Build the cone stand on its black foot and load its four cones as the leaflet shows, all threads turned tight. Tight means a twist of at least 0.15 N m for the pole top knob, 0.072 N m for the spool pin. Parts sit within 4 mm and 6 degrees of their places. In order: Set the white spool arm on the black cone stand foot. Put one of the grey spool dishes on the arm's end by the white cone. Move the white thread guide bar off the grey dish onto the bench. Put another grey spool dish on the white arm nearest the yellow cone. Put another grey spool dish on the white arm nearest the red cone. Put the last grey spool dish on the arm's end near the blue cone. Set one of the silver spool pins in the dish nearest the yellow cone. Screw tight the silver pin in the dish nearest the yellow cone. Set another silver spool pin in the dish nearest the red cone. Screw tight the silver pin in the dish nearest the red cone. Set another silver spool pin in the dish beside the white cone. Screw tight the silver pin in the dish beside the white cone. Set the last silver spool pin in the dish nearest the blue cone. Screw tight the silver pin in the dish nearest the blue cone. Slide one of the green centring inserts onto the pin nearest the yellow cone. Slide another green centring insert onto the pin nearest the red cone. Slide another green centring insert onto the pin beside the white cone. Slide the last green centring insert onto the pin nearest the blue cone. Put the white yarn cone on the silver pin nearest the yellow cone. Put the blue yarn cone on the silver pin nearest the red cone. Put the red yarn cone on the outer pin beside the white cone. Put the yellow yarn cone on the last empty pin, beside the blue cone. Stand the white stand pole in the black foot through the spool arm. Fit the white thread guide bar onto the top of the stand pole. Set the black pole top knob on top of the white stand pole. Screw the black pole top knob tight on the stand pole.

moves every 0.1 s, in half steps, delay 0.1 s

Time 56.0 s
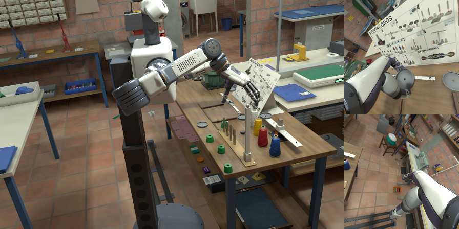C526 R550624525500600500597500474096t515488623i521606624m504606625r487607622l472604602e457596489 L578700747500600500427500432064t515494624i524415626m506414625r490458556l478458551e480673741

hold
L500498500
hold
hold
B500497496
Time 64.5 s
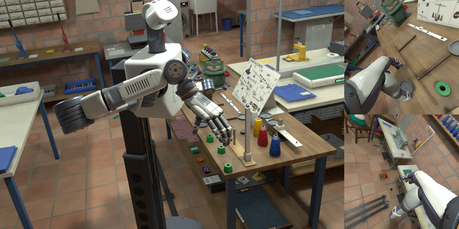C526 R517624466500600500582500443096t515488623i521606624m504606625r487607622l472604602e417596465 L533722703500600500513500401084t515503624i524404625m506404626r490460566l479461560e452674678

L446554492500482500500e468466514
L460542495500488500500e478480504
L477522496500494500500
hold
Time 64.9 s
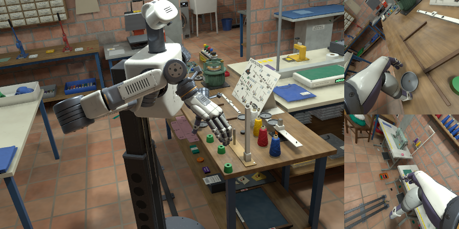C526 R517624467500600500582500443096t515488623i521606624m504606625r487607622l472604602e417596465 L524730702500600501522501402084t515503624i524404625m506404626r490460566l479461560e447669679

hold
hold
hold
L502518502
L504536499
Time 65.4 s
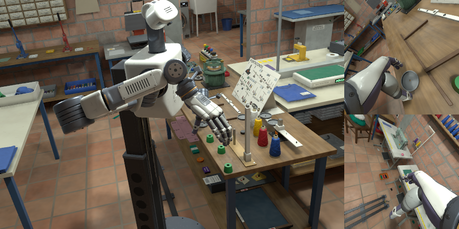C526 R517624467500600500582500443096t515488623i521606624m504606625r487607622l472604602e417596465 L524731702500600500522500402084t515503624i524404625m506404626r490460566l479461560e447669679

L502546500
L502542500
L500526500
hold
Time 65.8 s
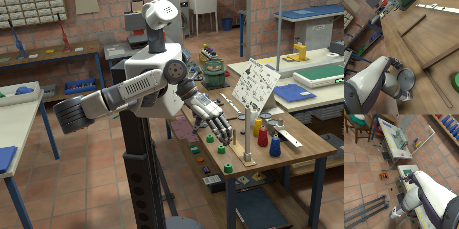C526 R517624467500600500582500443096t515488623i521606624m504606625r487607622l472604602e417596465 L525739702500600500522500402084t515503624i524404625m506404626r490460566l479461560e449671677

hold
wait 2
Lt500495500i500506500m500505500
hold
Li500506500
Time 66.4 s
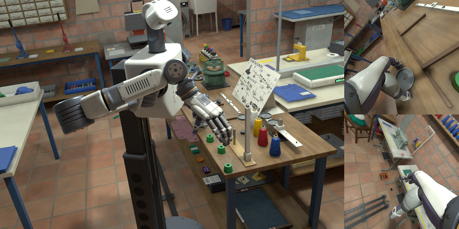C526 R517624467500600500582500443096t515488623i521606624m504606625r487607622l472604602e417596465 L525739702500600500522500402076t515499625i524408625m506407626r490460566l479461560e449671677

Lt500496500i500506500m500505500
Lt500496500i500506500m500505500
Lt500496500i500506500m500505500
Lt500496500i500506500m500505500
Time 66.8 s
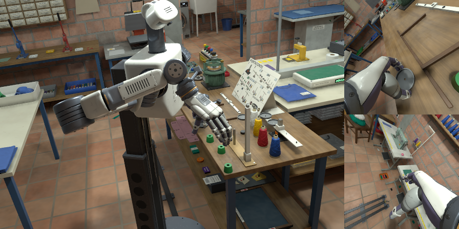C526 R517624467500600500582500443096t515488623i521606624m504606625r487607622l472604602e417596465 L525739702500600500522500402068t515496624i524413625m506412626r490460566l479461560e449671677

Lt500501500i500501500m500505500
Lt500499500i499501500m500500499
Lt500491500i499504500m500502499r500500499l500500499
Lt500483500i499507500m500504499r500500497l500500497
Lt501480499i500509500m500508499l501500497
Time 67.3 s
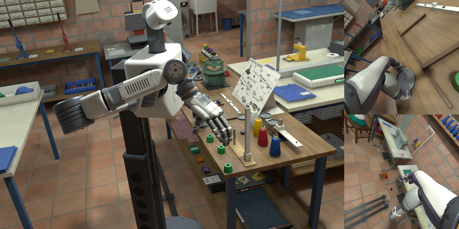C526 R517624467500600500582500443096t515488623i521606624m504606625r487607622l472604602e417596465 L525739702500600500522500402066t515496624i524415625m506414625r490460565l479461559e449671677

L500498500i499510500r500500497
L500484500i499511500m500509499r500500497l501499498e502496510
L500470500t501482499l501500498e498492513
L500462500r500500497l500500498e498490511
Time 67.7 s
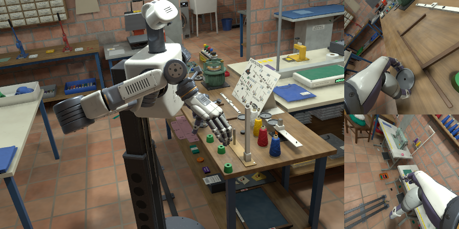C526 R517624467500600500582500443096t515488623i521606624m504606625r487607622l472604602e417597465 L525737702500600500522500402064t515494624i524415625m506414625r490460562l479460556e448671678

L502464500r500500497l500500498
L500478500
L500490500r500499498l500499498
hold
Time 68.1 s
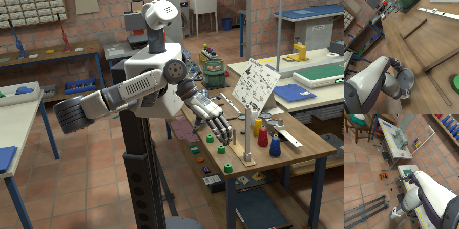C526 R517624467500600500582500443096t515488623i521606624m504606625r487607622l472604602e417596465 L525732702500600500522500402064t515494624i524415626m506414625r490460559l479460554e448669679

hold
Lr500499499l500499498
L504494499498504500500
L511482494498512500500
L521466490500522500500r499499499
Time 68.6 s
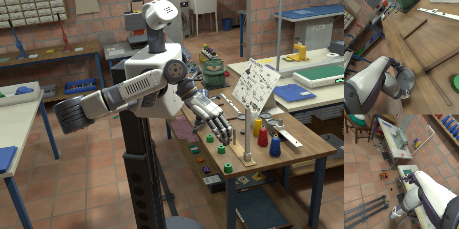C526 R517624467500600500582500443096t515488623i521606624m504606625r487607622l472604602e417596465 L525731702500600500520500402064t515494624i524415626m506414625r490459557l478459551e448669680

L527454483500532500500
L531446482500538498500e500468543
L535440479498542498500e501462549
L535438479498542498500e503460548
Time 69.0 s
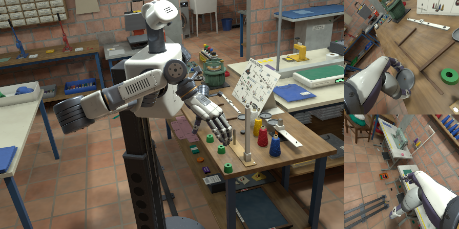C526 R517624467500600500582500443096t515488623i521606624m504606625r487607622l472604602e417597465 L530722699500600500499500400064t515494624i524415626m506414625r490458556l478459551e448663687

L535438479498542498500e505466538
L537440479500542498500e501484518
L540440476500542498500e501506496
L551448470500544498500e516518499
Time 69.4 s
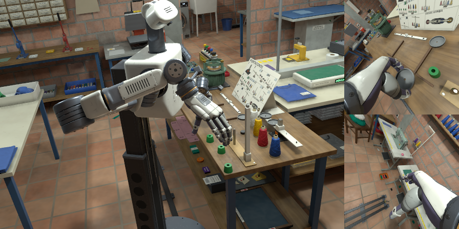C526 R517624467500600500582500443096t515488623i521606624m504606625r487607622l472604602e417596465 L538710695501600498470499404064t515494624i524415626m506414625r490458556l478459551e448660691

L566458463498544498500e545518522
L583474454498542498500e575522543
L596486445498538498500e598528545
L605496440499536496500e613532538
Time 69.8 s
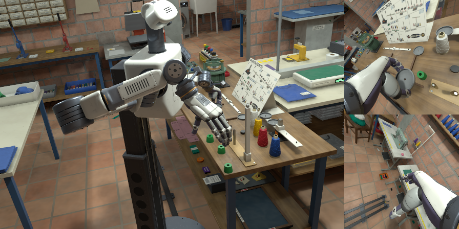C526 R517624466500600500582500443096t515488623i521606624m504606625r487607622l472604602e417596465 L551702687501600497444498417064t515494624i524415626m506414625r490458556l478459551e461664697

L607498439500536498500e620530530
L606500437498536498500e621524524
L605500440498536498500e617518515
L606500437498536498500e615514507
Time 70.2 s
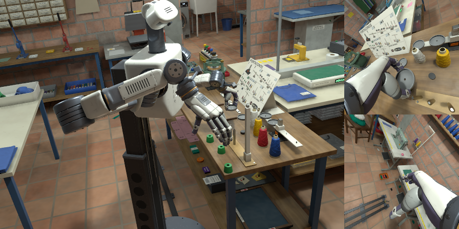C526 R517624467500600500582500443096t515488623i521606624m504606625r487607622l472604602e417596465 L572702675501600496426498433064t515494624i524415626m506414625r490458556l478459551e485669703

L607500439500534498500e612510499
L607500439497534496500e606508492
L605500440497536496500e601506487
L604500438498536498500e598504480
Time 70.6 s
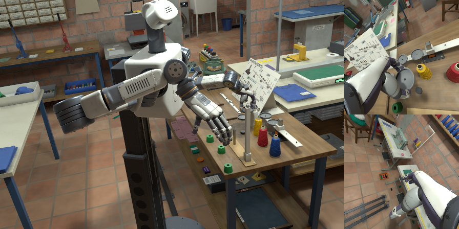C526 R517624467500600500582500443096t515488623i521606624m504606625r487607622l472604602e417596465 L590702664501600496414499450064t515494624i524415626m506414625r490458556l478459551e501671702

L604500438498536498500
L607500439497536496500
L607502439497536496500
L606502437497536496500
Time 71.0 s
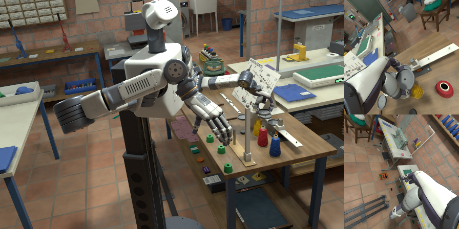C526 R517624467500600500582500443096t515488623i521606624m504606625r487607622l472604602e417596465 L613702651501600494403499475064t515494624i524415626m506414625r490458556l478459551e525671695

L606504435498534498500
L597518441498532498500
L582542450498528498500
L555562465498520498500
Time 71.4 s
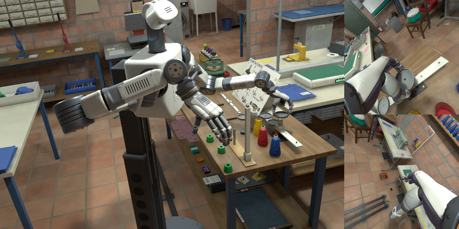C526 R517624466500600500582500443096t515488623i521606624m504606625r487607622l472604602e417596465 L633704640500600493400500497064t515494624i524415626m506414625r490458556l478459551e540671685

L529564480
L507548493
L500526498500500498500t502481499m499508500r500499499
L498508500
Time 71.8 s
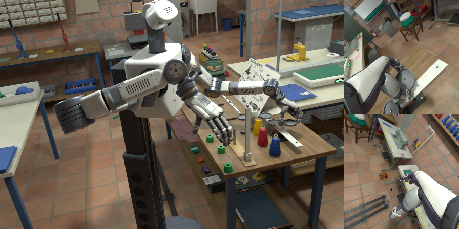C526 R517624467500600500582500443096t515488623i521606624m504606625r487607622l472604602e417596465 L639714636500600493400500504064t515494624i524415626m506414625r490458556l478459551e541673681

hold
hold
hold
L488512490504500499500
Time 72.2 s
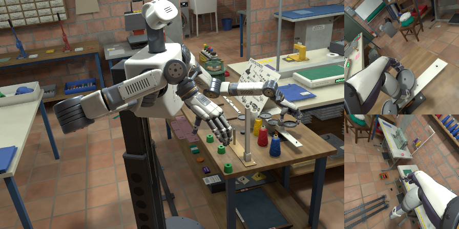C526 R517624467500600500582500443096t515488623i521606624m504606625r487607622l472604602e417596465 L639715636500600493400501504064t516494624i524415626m505414626r490457556l478459551e541673681

L476526478506500499500
L470536471508500499500
L475536474506500499500
L485532485
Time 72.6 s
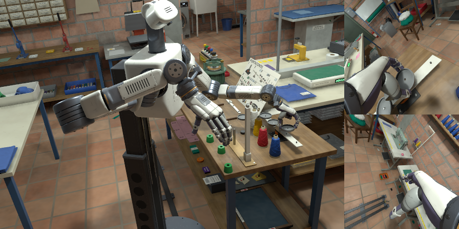C526 R517624467500600500582500443096t515488623i521606624m504606625r487607622l472604602e417596465 L634720633501600497400501504064t516494624i524415626m505414626r490457556l478459551e539675679

L493528495
L498526500
L500522500500500502500
L500516500502500502500
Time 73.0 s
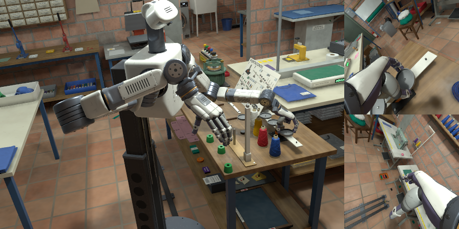C526 R517624467500600500582500443096t515488623i521606624m504606625r487607622l472604602e417596465 L633726632501600498400501504064t516494624i524415626m505414626r490457556l478459551e537677677

L502508500504500501500
L502506500504500501500t500481499
L502506500504500501500
hold
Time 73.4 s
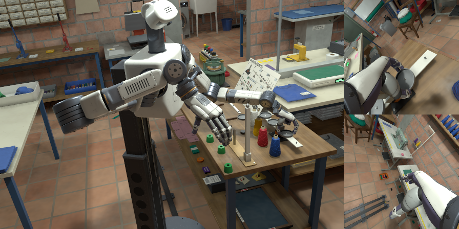C526 R517624466500600500582500443096t515488623i521606624m504606625r487607622l472604602e417596465 L633727631500600500400500504064t515494624i524415626m505414626r490457556l478459551e538677676

L500506500502500502500
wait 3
L500504500t500491500i500505500m500504500
L500502500t501500500i500501500m500501500
Lt500502500i500498500m500498500
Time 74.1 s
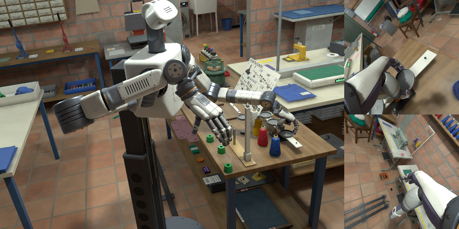C526 R517624467500600500582500443096t515488623i521606624m504606625r487607622l472604602e417596465 L633727631500600501400500504065t515495624i524415626m505414626r490457556l478459551e538677676

L500498502t500504500i500496500m500496500
L496480509500498500500t500509500i500490500m500489500r500501502l500501501
L492458520500492500500t500508500i500490500r500503503l501502505
L479442543500484500500t500504500i500493500m501494499r500502506l500501504
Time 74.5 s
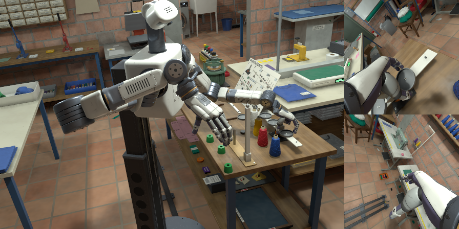C526 R517624466500600500582500443096t515488623i521606624m504606625r487607622l472604602e417596465 L633723633500600501400500502083t515503624i524406626m505405626r490459557l478460552e538677677

L467434563500478500500r500501504l500501503
L460428579500472500500t500498500l500501505e469480563
L457426583500470500500r500500502l501501504
L456434590500468500500r500500502l501500504
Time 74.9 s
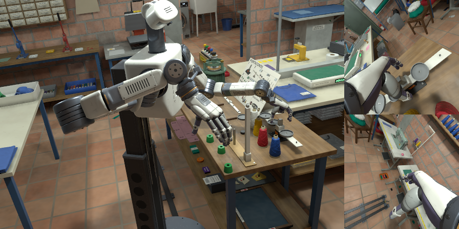C526 R517624467500600500582500443096t515488623i521606624m504606625r487607622l472604602e417596465 L626710647500600501401500485084t515503624i524403626m506404625r490460562l478461558e532673688

L452446592500466500500r500500502
L449462599500464502500r500500502
L448476603500462502500r500500502
L447490608500462500500r500500502
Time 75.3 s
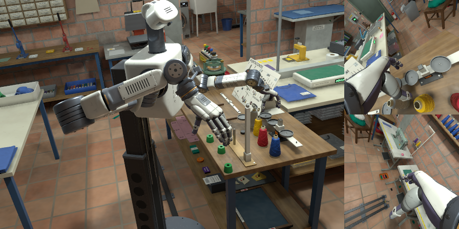C526 R517624466500600500582500443096t515488623i521606624m504606625r487607622l472604602e417596465 L617702663500600501406500465084t515502624i524403626m506404625r490460564l479461559e525670696

L445500608500460500500
L447510606500462500500r500500501
L448522603500462500500
L453544596500466500500
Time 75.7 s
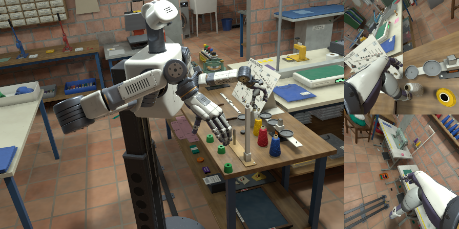C526 R517624467500600500582500443096t515488623i521606624m504606625r487607622l472604602e417596465 L607702684500600500419500442084t515502624i524403626m506404625r490460566l479461560e513668703

L455562588500468502500e443508501
L458578581500470502500e450510495
L461582576502472500500
L465582572502474500500
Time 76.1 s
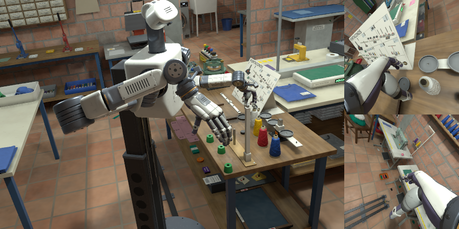C526 R517624467500600500582500443096t515488623i521606624m504606625r487607622l472604602e417596465 L598714701500600500433500426084t515502624i524403626m506404625r490460566l479461560e501669704

L469574565502476500500
L473562552500482500500
L480546536500486500500
L490524520
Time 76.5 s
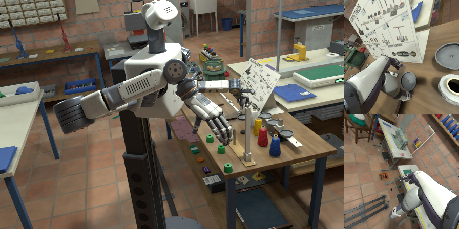C526 R517624467500600500582500443096t515488623i521606624m504606625r487607622l472604602e417596465 L591729714500600500445500416084t515502624i524403626m506404625r490460566l479461560e495673700

hold
hold
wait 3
L502520500
L504538499500500498500
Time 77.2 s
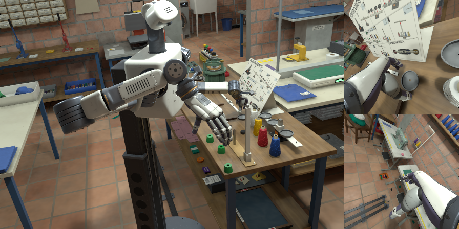C526 R517624467500600500582500443096t515488623i521606624m504606625r487607622l472604602e417596465 L591730715500600500446500416084t515502624i524403626m506404625r490460566l479461560e495674700

L502548498e504510489
L502542500
L500526500
hold
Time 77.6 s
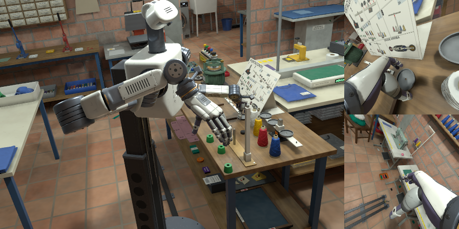C526 R517624467500600500582500443096t515488623i521606624m504606625r487607622l472604602e417596465 L592739715500600500446500416084t515502624i524403626m506404625r490460566l479461560e495675698

hold
Lt500495500i500504500m500505500
hold
Lt500495500m500505500
Lt500495500i500504500m500505500
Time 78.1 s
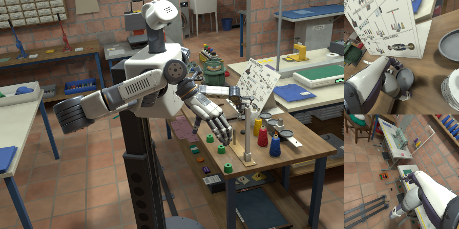C526 R517624467500600500582500443096t515488623i521606624m504606625r487607622l472604602e417596465 L591739714501600500446500416077t515499624i524406626m506407625r490460566l479461560e495675697

Lt500495500m500505500
Lt500495500i500504500m500505500
Lt500499500i500504500m500501500
Lt500501500
Li500504500
Li500504500
Lt500499500i500499500
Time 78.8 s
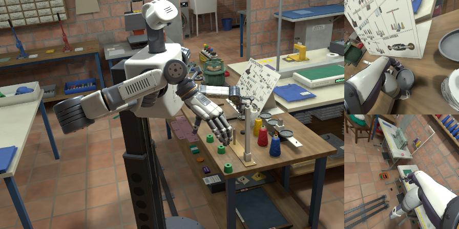C526 R517624467500600500582500443096t515488623i521606624m504606625r487607622l472604602e417596465 L591739714500600500446500416068t515496624i524414626m506412625r490460566l479461560e495675697

Lt500491500i500501500m500503500r500500499l500500499
Lt500484500i499504500m500506500r500500497l500500497
Lt501481499i499509500m500509499l501500497
L500498500t501483499r500500497
L500486500t501483499i499511500m500511499r500500497l501499498
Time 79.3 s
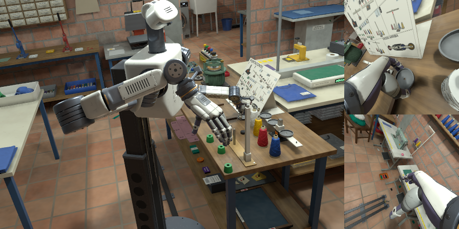C526 R517624467500600500582500443096t515488623i521606624m504606625r487607622l472604602e417596465 L591739714500600500446500416064t515492624i524413626m506412625r490460563l479461557e495675697

L500470500l501500498
L500462500m500510499r500500497l500500498
L500464500t501482499i499509500r500500497l500500498
L500478500
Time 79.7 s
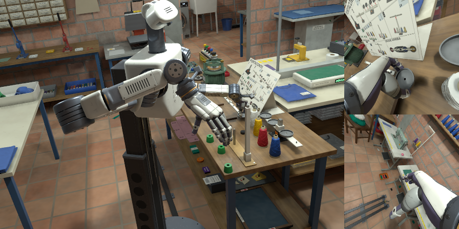C526 R517624467500600500582500443096t515488623i521606624m504606625r487607622l472604602e417596465 L592734714501600500446500416064t515493625i524414626m506414625r490460561l479460555e495674699

Lr500499497l500499498
hold
L500500500
Lr500499499l500499499
L507490495
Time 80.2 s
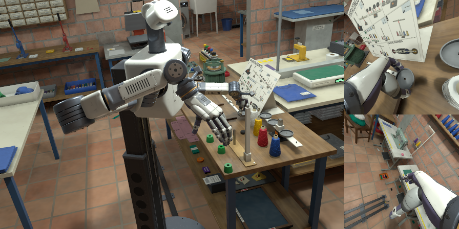C526 R517624467500600500582500443096t515488623i521606624m504606625r487607622l472604602e417596465 L592732714501600500446500416064t515493625i524414626m506413625r490459557l478459552e495674699

L519474484500502500500
L538454473500506500500r499499499l500499499
L552436462500508500500
L563424454500510500500e563486509
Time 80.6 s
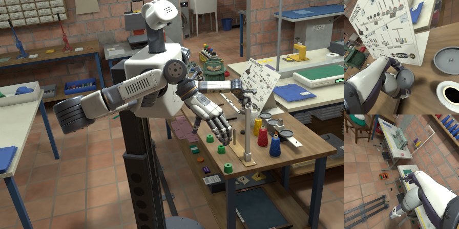C526 R517624467500600500582500443096t515488623i521606624m504606625r487607622l472604602e417596465 L596726711501600500445500417064t515493625i524414626m506413625r490458556l478458551e498674700

L568416449500510502500e572484507
L570414448502510502500e580484503
L570414448500510500500e583486497
L571418444500512500500e584484490
